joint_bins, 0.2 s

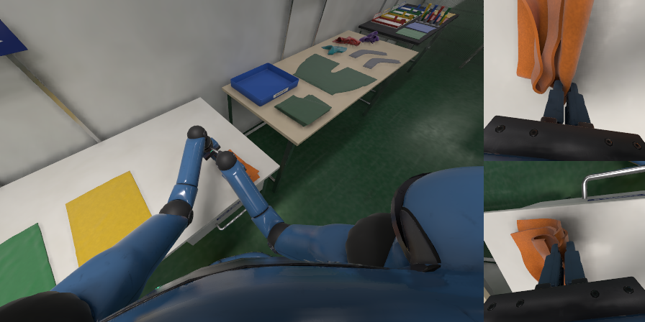R joints -26 12 102 -17 -111 -12, 490 -84 880, 16 -23 -96, -50 82 -28, 9. L joints -16 34 68 11 -90 49, 641 8 880, 15 -24 -96, -50 82 -28, 10. Torso joints 681. Base. Head -12 55. Camera 101 -15 1596, 56 -12 -82, -21 -98 0

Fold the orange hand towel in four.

127 129 136 124 128 111 15 132 122 147 128 120 142 16 128 128 128 128 128 128
